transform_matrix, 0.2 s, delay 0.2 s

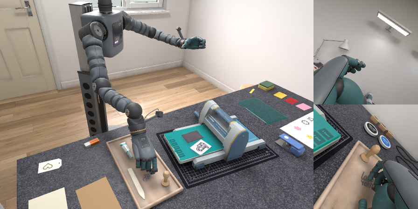R 474 -575 17, -2 -6 -100, 69 -73 3, 27, tips 16 18 106, 16 76 108, 6 44 74, -10 40 66, -21 39 60. L 529 105 300, 1 -100 2, -91 -2 -42, 96, tips 15 12 123, 21 -106 124, 4 -106 125, -13 -107 122, -28 -104 102. Camera 609 -1046 636, -19 81 -56, 96 26 5
right matrix: 0.726 0.687 -0.023 0.474 0.685 -0.726 -0.060 -0.575 -0.058 0.028 -0.998 0.017; gripper: 0.027; thumb: 0.016 0.018 0.106; index: 0.016 0.076 0.108; middle: 0.006 0.044 0.074; ring: -0.010 0.040 0.066; little: -0.021 0.039 0.060
left matrix: -0.422 -0.906 0.008 0.529 0.015 -0.016 -1.000 0.105 0.906 -0.422 0.020 0.300; gripper: 0.096; thumb: 0.015 0.012 0.123; index: 0.021 -0.106 0.124; middle: 0.004 -0.106 0.125; ring: -0.013 -0.107 0.122; little: -0.028 -0.104 0.102

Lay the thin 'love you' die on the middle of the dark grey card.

right matrix: 0.759 0.650 -0.028 0.485 0.648 -0.759 -0.057 -0.591 -0.058 0.026 -0.998 0.016; index: 0.016 0.076 0.107; middle: 0.006 0.044 0.075; ring: -0.009 0.040 0.066
left matrix: -0.424 -0.906 0.008 0.529 0.016 -0.016 -1.000 0.105 0.906 -0.424 0.021 0.300
